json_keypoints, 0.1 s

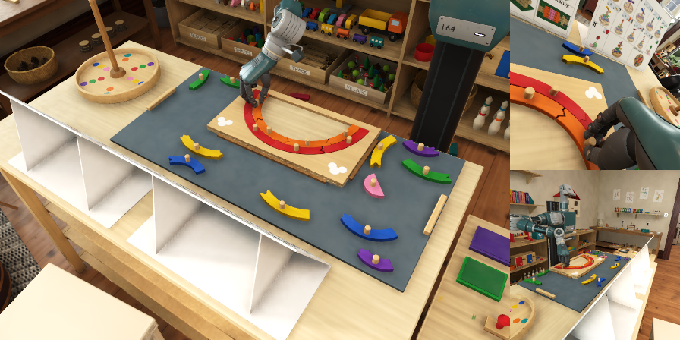R 416 -424 46, 2 -1 -100, 82 -57 2, 6, tips 15 34 125, 25 55 126, 7 55 125, -9 41 63, -21 39 57. Base. Camera 1189 148 780, -54 -42 -73, -56 83 -6
{"arm": {"points": [413.3, -423.1, 166.1, 405.5, -416.4, 45.9, 426.8, -431.2, 46.5], "thumb": [14.6, 33.9, 124.8], "index": [24.7, 54.7, 126.4], "middle": [6.7, 55.0, 125.4], "ring": [-9.5, 40.9, 63.2], "little": [-20.9, 39.4, 57.4]}, "base": [0.0, 0.0, 0.000]}

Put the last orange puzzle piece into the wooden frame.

{"arm": {"points": [414.0, -423.9, 165.5, 408.6, -418.9, 45.3, 425.0, -430.3, 45.8], "thumb": [15.6, 37.8, 123.9], "index": [23.9, 51.7, 125.5], "middle": [6.6, 54.2, 125.1], "ring": [-9.5, 41.0, 63.0], "little": [-20.6, 39.3, 57.3]}, "base": [0.0, 0.1, 0.000]}
